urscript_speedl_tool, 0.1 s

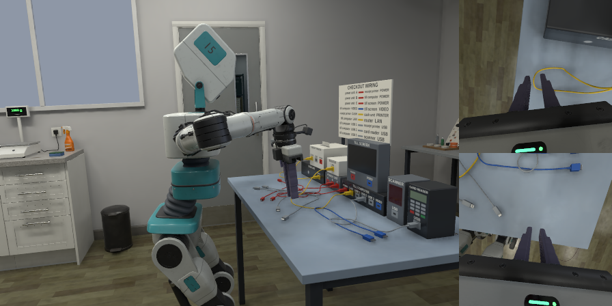R 195 301 1009, 11 99 2, 21 0 -98, 18. L 314 383 1890, 16 98 8, 45 0 -89, 24. Base. Camera 444, -1 15 99, 100 5 0

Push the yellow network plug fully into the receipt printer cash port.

speedl(in_tool([0.000, 0.000, 0.000, 0.00, 0.00, 0.00]), a=5) # right
rq_move(219) # right
speedl(in_tool([0.098, 0.124, -0.166, -0.10, 0.58, 0.23]), a=5) # left
rq_move(208) # left
set_base([0.000, 0.000, 0.00])
